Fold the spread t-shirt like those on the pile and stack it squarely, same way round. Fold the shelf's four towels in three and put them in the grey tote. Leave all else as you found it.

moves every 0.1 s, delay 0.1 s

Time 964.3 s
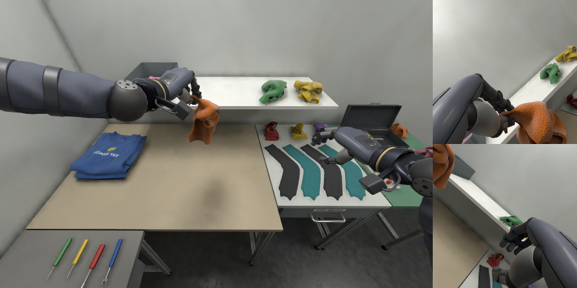C543 R577588335485585550476448582034t515522624i521571625m504571625r487572621l473574609e615617240 L487560364529577558465564432002t514466625i522448626m505448626r487453622l472451610e397514286 E500543

R500521499e500521500 L500521500e500521500
R500520500e500521501 L500520499e500521500
R500521500e500521500 L500521499e500521500
R500522500e500521500 L500521500e500521500
R500520500e501521501 L500521500e500521500
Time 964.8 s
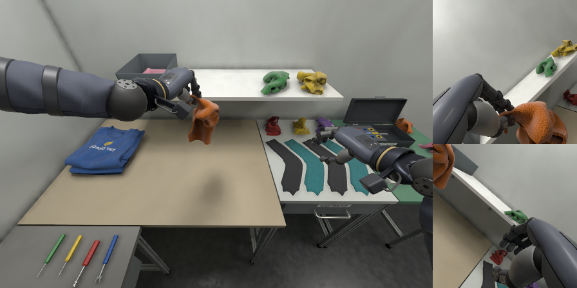C543 R577588335485585550476448582034t515522624i521571625m504571625r487572621l473574609e615616240 L487560364529576558465564432002t514466625i522448626m505448626r487453622l472451610e397512286 E500543

R500520500e500521501 L500521500e500521500
R500521500e500521500 L500520500e500520500
R499518500e501519501 L500518500e500518498
R499513500e504516505 L500513500e501515496
R500507499e503510504 L500507499e501509497
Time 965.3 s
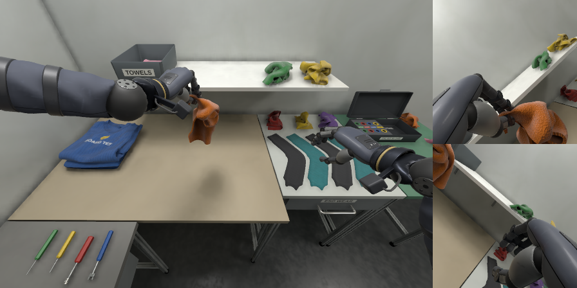C543 R577587335485585550476448582034t515522624i521571625m504571625r487572621l473574609e615615241 L487560364529577558465564432002t514466625i522448626m505448626r487453622l472451610e397512286 E500543

Le500503499
hold
L499501500
hold
hold
